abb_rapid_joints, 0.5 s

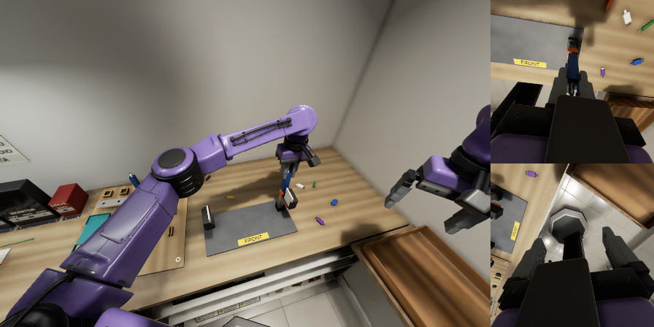R joints 157 63 47 115 80 120 -158, 407 -288 357, 0 0 -100, -34 -94 0, 94. L joints 94 1 95 54 -49 -119 120, 582 -28 231, 0 0 -100, 44 -90 0, 19. Torso joints 823. Base. Camera 131 19 684, 71 17 -69, 23 -97 0
T_ROB_R: MoveAbsJ [156.6,63.3,47.4,115.1,80.2,120.1,-157.9], vmax, fine, tool0;
T_ROB_R: g_MoveTo 94.0;
T_ROB_L: MoveAbsJ [94.3,1.0,94.6,54.2,-49.2,-118.6,119.7], vmax, fine, tool0;
T_ROB_L: g_MoveTo 19.5;
Set_torso [822.8];
Set_base [0.0,0.0,0.0];

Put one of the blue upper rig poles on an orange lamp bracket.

T_ROB_R: MoveAbsJ [156.6,63.2,47.3,115.1,80.2,120.0,-157.9], vmax, fine, tool0;
T_ROB_L: MoveAbsJ [93.7,1.0,94.1,54.2,-50.0,-117.5,118.6], vmax, fine, tool0;
T_ROB_L: g_MoveTo 0.0;
